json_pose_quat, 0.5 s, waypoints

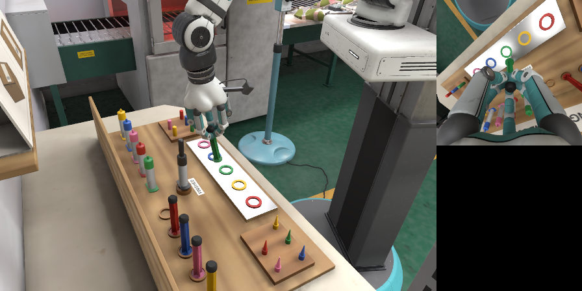R 512 194 159, -16 -6 -98, 91 39 -17, 6, tips 0 -10 143, 6 -3 142, 6 9 143, -6 9 144, -6 -3 142. Base. Camera 554 879 588, -7 -82 -56, -100 8 1
{"arm": {"position": [0.512, 0.194, 0.159], "rotation": [0.050, -0.548, -0.832, 0.071], "gripper": 0.006, "thumb": [0.000, -0.010, 0.143], "index": [0.006, -0.003, 0.142], "middle": [0.006, 0.009, 0.143], "ring": [-0.006, 0.009, 0.144], "little": [-0.006, -0.003, 0.142]}, "base": [0.000, 0.000, 0.000]}

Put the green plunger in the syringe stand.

{"arm": {"position": [0.502, 0.191, 0.147], "rotation": [0.047, -0.549, -0.831, 0.076], "gripper": 0.032, "thumb": [0.000, 0.016, 0.121], "index": [-0.022, 0.011, 0.114], "middle": [-0.017, -0.023, 0.104], "ring": [0.017, -0.023, 0.105], "little": [0.021, 0.013, 0.113]}}
